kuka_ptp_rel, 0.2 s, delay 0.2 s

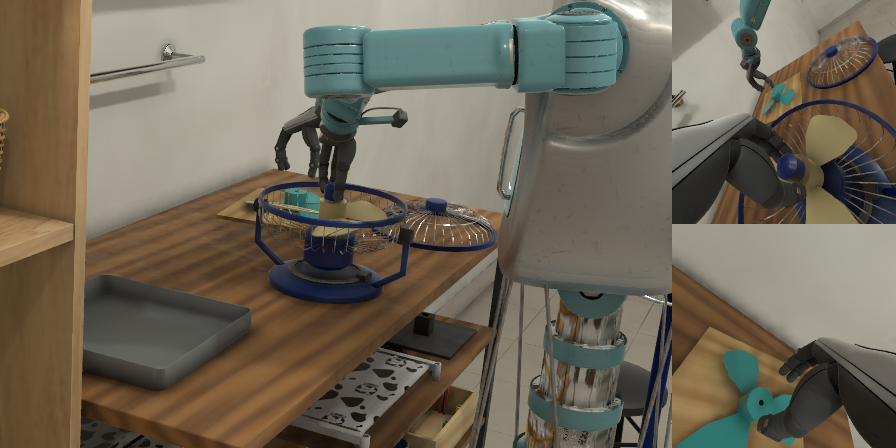R joints 75 43 -90 50 -118 39 -137, 644 -446 98, 0 0 -100, 94 -35 0, 60, tips 15 9 124, 21 84 126, 4 84 125. L joints 89 17 -103 99 60 -45 34, 447 -59 170, 0 2 -100, -50 87 2, 40, tips 15 -19 124, 21 -74 126, 4 -74 125. Torso joints 340. Base. Camera -67 1688 642, 27 -92 -28, -95 -30 9

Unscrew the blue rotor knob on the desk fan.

R: PTP_REL {A1 -0.12, A2 -0.13, A3 0.02, A4 -0.30, A5 0.14, A6 -0.16, A7 -0.19}
R: GRIP(60.1)
L: PTP_REL {A1 -4.22, A2 -2.01, A3 6.28, A4 -8.70, A5 15.79, A6 -8.18, A7 -30.61}
L: GRIP(40.3)
